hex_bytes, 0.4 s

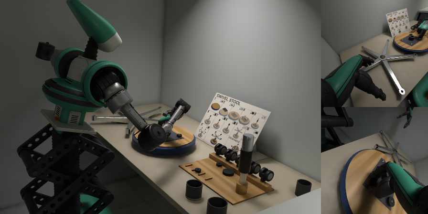R 54 673 1690, -1 100 1, -68 -2 73, 21, tips 15 27 125, 24 64 126, 7 63 125, -10 43 56, -22 42 51. L -365 532 2169, 12 88 -47, -97 0 -26, 96, tips 15 12 123, 21 -106 124, 4 -106 125, -12 -107 122, -28 -104 102. Base. Camera 761, 2 29 96, 100 -5 0

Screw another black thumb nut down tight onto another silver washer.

7FE80A82D800800800F038008008007FC7F47FD800800800800800800800800800800800800800800800000800800800800800800800800800800800800800800800800800800
